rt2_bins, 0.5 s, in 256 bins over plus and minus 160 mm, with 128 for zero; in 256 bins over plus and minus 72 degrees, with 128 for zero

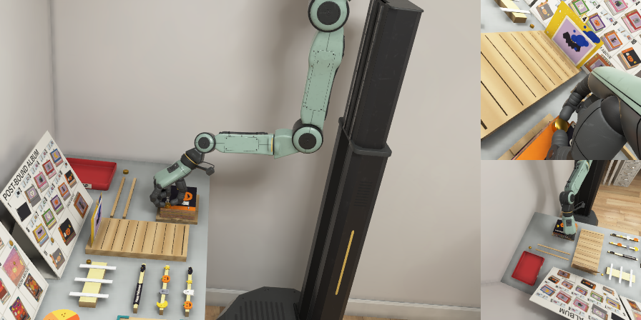R 507 11 48, 2 2 -100, 94 33 2, 7, tips 22 37 128, 24 73 130, 8 54 76, -14 52 67. Base. Camera 451 1596 1071, -10 -88 -46, -99 5 12

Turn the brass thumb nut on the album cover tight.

0 127 127 128 128 128 90 255 128 128 128 128 128 128 128 128 128 128 128 128 128 128 128
